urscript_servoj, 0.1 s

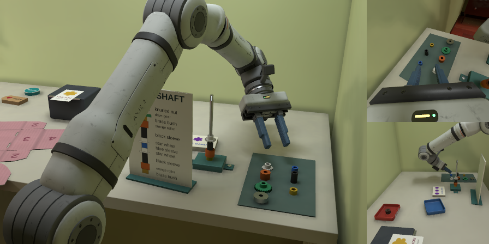R joints -1 46 75 -35 97 -40, 600 -117 61, -50 -58 -64, -76 65 0, 36. Torso joints 357. Camera -267 -440 483, 77 51 -38, 56 -83 0
servoj([-0.0194, 0.7999, 1.3009, -0.6141, 1.6898, -0.7061])
rq_move(171)
set_torso([0.357])

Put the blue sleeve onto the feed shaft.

servoj([0.0373, 0.8363, 1.2490, -0.6128, 1.7022, -0.7054])
